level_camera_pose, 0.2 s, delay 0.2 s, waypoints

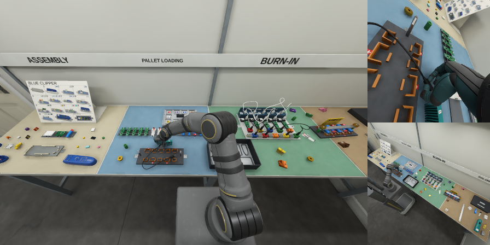R -146 692 419, 12 99 -8, -84 15 52, 1, tips 15 28 89, 15 47 91, 5 37 60. Base. Head 0 48. Camera 698, 0 74 67, 100 0 0
R463673355512599492416515552001t500500500i500500500m500500500 B500500500 E500500

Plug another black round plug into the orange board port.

R463669355512599492416515552000t502514492i503486492m500500497
